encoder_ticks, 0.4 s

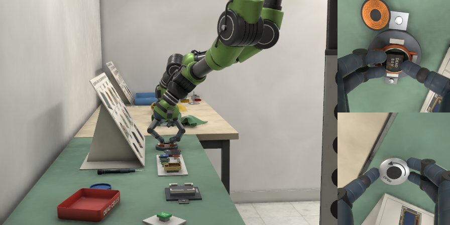R joints -5 4 74 -30 -49 -130, 530 -221 60, -1 0 -100, -86 51 2, 39, tips 0 -29 145, 12 27 146, -12 27 147. L joints -42 12 56 -44 -58 -94, 460 -34 21, 0 0 -100, 92 40 0, 19, tips 0 18 129, 12 -18 131, -12 -17 130. Torso joints 843. Base. Camera -63 1387 356, 34 -93 -15, -94 -34 -2
1989,2096,2887,1709,1496,567,39,0,-29,145,12,27,146,-12,27,147,1571,2188,2684,1549,1394,982,19,0,18,129,12,-18,131,-12,-17,130,843,0,0,2048

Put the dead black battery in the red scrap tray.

1989,2096,2887,1709,1496,567,24,0,-21,144,12,21,145,-12,21,145,1571,2188,2684,1549,1394,982,9,0,14,129,12,-13,131,-12,-12,130,843,0,0,2048
